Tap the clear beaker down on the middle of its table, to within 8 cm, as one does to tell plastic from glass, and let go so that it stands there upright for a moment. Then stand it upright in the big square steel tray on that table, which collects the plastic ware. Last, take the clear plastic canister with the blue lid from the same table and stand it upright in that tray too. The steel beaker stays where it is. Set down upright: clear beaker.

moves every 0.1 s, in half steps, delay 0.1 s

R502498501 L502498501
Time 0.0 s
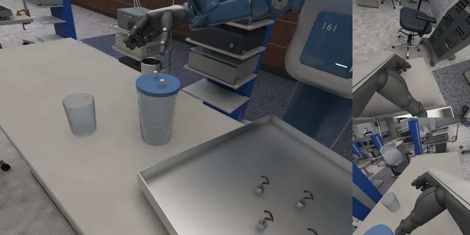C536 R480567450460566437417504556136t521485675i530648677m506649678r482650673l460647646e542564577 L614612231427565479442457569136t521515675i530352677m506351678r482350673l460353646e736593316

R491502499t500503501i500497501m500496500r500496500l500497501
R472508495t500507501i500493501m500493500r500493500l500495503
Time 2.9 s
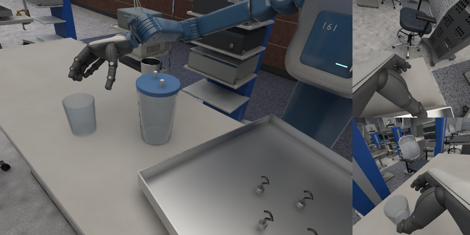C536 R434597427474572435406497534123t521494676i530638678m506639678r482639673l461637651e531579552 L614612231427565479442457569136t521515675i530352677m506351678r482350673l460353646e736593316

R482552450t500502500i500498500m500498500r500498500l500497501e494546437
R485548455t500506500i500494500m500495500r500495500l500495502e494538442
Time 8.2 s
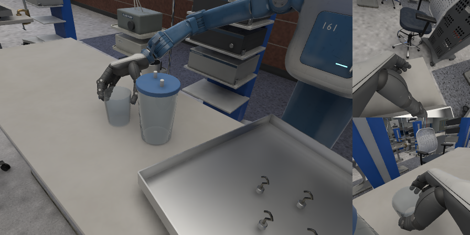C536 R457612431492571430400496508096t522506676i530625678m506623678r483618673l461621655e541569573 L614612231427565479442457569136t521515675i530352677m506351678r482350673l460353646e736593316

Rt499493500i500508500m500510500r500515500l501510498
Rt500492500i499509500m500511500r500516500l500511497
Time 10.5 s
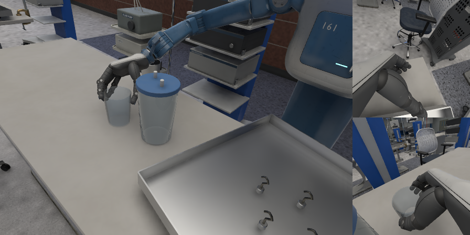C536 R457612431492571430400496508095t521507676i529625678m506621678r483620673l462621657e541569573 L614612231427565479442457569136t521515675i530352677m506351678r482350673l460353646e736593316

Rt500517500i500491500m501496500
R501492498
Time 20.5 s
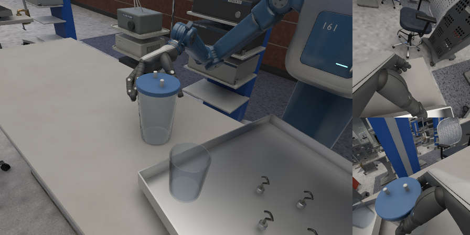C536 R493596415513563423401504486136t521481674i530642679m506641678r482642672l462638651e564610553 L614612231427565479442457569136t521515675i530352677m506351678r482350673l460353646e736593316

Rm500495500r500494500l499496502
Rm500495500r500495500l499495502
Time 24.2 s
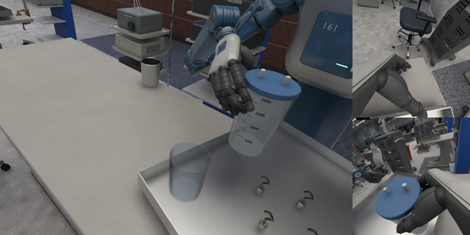C536 R568577381563563455440504420122t521493677i529639680m506632678r482634672l461634652e541607522 L614612231427565479442457569136t521515675i530352677m506351678r482350673l460353646e736593316

R521570495498498499500
R509552501
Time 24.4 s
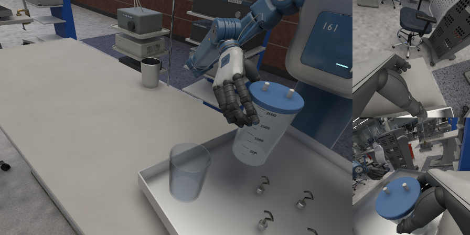C536 R570585380564563456440504420122t521493677i529639680m506632678r482633672l461634652e546611524 L614612231427565479442457569136t521515675i530352677m506351678r482350673l460353646e736593316

R500526503
hold
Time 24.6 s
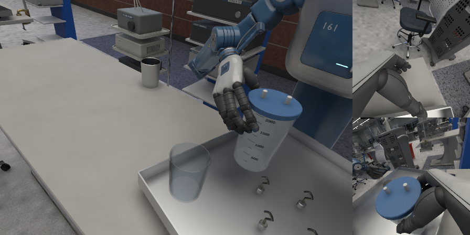C536 R570587381564563455441503420122t523493677i530639680m506632678r482633672l461634652e548612526 L614612231427565479442457569136t521515675i530352677m506351678r482350673l460353646e736593316

hold
R500504500t498512502i499496501m500491500r500499500
R500502500t499504501i500499500m500497500
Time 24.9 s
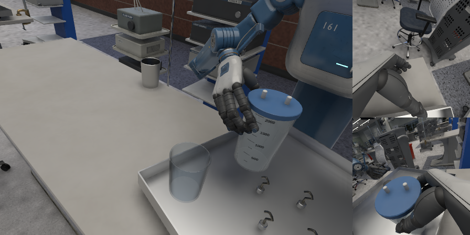C536 R570587381564563455441503420122t523493677i530639680m507632678r482633672l461634652e548612526 L614612231427565479442457569136t521515675i530352677m506351678r482350673l460353646e736593316

R500500503t499500500i500501500m500501500r500501500
R500500503t500500501l500501500
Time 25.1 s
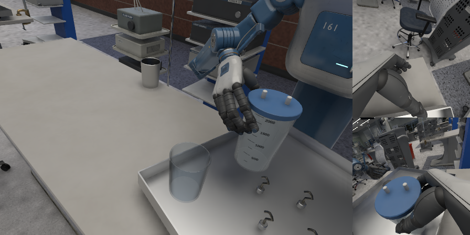C536 R570587380564563455440503420123t523491677i530639680m507632678r482633672l461634652e548612525 L614612231427565479442457569136t521515675i530352677m506351678r482350673l460353646e736593316

R500498503i500501500m500501500r500502500
R500496503t501500500i500501500m500501500r500502500l500501499
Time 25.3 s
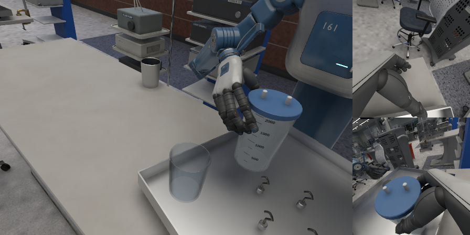C536 R570587380564563455440503420125t523490677i530641679m507633678r482634672l461635652e548612525 L614612231427565479442457569136t521515675i530352677m506351678r482350673l460353646e736593316

R495492507t500498499i500503499m500504500r500504500l500503498
R489486509t500494498i500509496m500509500r500509500l500507497
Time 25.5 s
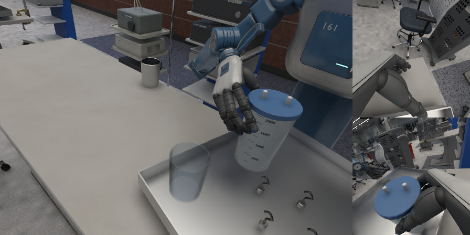C536 R570587380564563455440503420126t523490677i530642679m507634678r482635672l461633653e547612525 L614612231427565479442457569136t521515675i530352677m506351678r482350673l460353646e736593316

R481480516t499490496i500516493m499515500r500510500l498517492
R475474521t499489495i500517492m499517497r500516497l499513493
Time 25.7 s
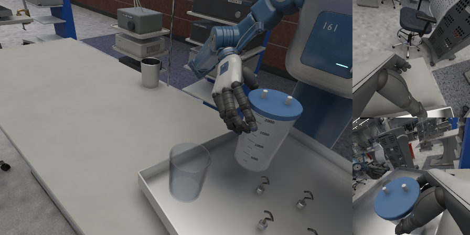C536 R569586381564563455440503420134t523487676i530643679m507640678r482641673l462636651e546610526 L614612231427565479442457569136t521515675i530352677m506351678r482350673l460353646e736593316

R462462529t498489494i500511493m499515495r500516495l499514492
R452452537t499490494i500512492m500512493r500514494l501509494
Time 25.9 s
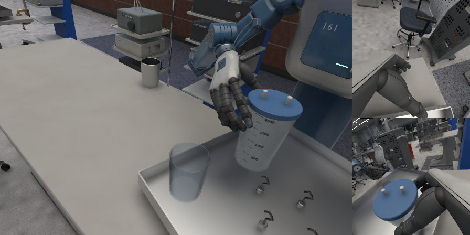C536 R566583383564563455440503420136t523479672i530655674m506652676r482651671l461644647e544608528 L614612231427565479442457569136t521515675i530352677m506351678r482350673l460353646e736593316

R443444543t499495497i500509494m500507496
R440440546i500506497l500506496e467458523
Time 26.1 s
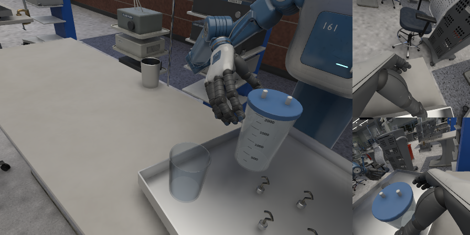C536 R561578387563563455440503420136t522473669i530661669m506659672r482660667l462651643e540603532 L614612231427565479442457569136t521515675i530352677m506351678r482350673l460353646e736593316

R440438546i500499500r500501499l498508494
R440438546l498506496
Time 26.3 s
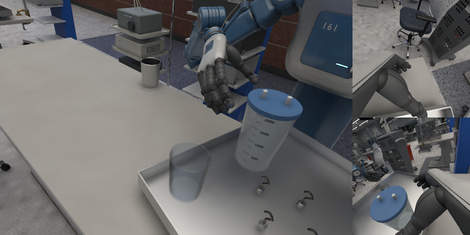C536 R554572392563563455440503420136t521473668i530664667m506661671r482661666l462653642e537599535 L614612231427565479442457569136t521515675i530352677m506351678r482350673l460353646e736593316

R443442543i500497502l499504497
R449450537
